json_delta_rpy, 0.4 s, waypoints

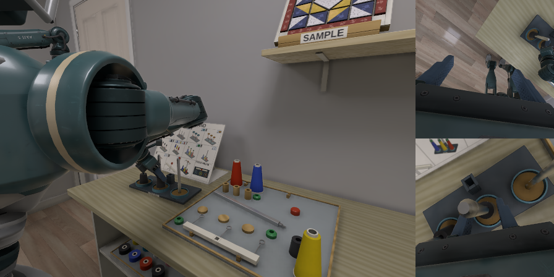R 528 -68 872, 44 -35 -83, -63 -78 0, 43. L 494 308 1231, 0 0 -100, 0 -100 0, 110. Base. Camera -224 -430 1217, 96 20 -22, 20 -98 -1

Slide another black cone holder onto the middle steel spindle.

{"right": {"position": {"x": -0.3, "y": 0.2, "z": 13.2}, "rotation": {"roll": 0.1, "pitch": -0.1, "yaw": 0.0}}, "left": {"position": {"x": 0.1, "y": 0.0, "z": 0.0}}, "base": {"forward": -0.1, "left": 0.0, "turn_left": 0.0}}
